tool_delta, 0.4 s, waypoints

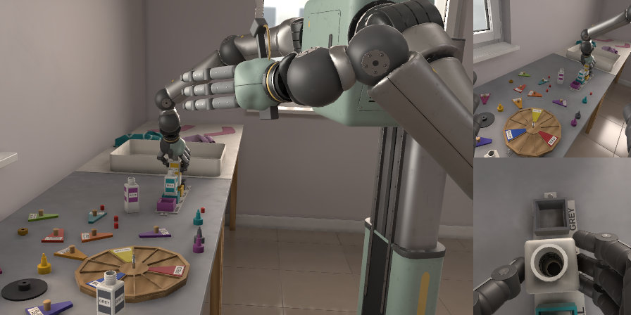R -214 458 1802, 3 80 60, 100 0 -4, 37, tips 0 -28 145, 23 27 147, 0 27 147, -23 27 146. L -10 78 842, -50 16 85, 86 -4 51, 126, tips 0 76 145, 23 -74 147, 0 -74 147, -23 -74 147. Base. Camera 585, 1 23 97, 100 -4 0

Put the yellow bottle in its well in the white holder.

R495500511499500501486t500512496i500492498m500492498r500492498 L500500500500500500500 B500500500
